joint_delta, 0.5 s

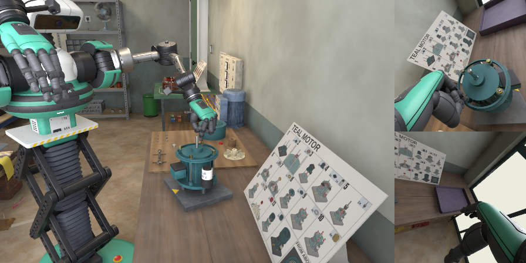R joints 109 61 -70 114 -99 95 -129, 462 -212 424, 0 0 -100, 100 0 0, 96, tips 15 -12 123, 21 106 124, 4 106 125, -13 107 122, -28 104 102. L joints 116 67 -121 111 68 -48 46, 522 259 181, -1 0 -100, -99 14 1, 0, tips 21 -43 81, 18 -44 123, 6 -44 74, -10 -40 66, -22 -38 59. Torso joints 307. Base. Camera 1042 -465 539, -56 75 -35, 80 60 0

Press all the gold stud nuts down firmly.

R499500499500499499500500r500500500 L496501501501496505504500t500499500i499496501m500500501r500500500l500500500 B500500500
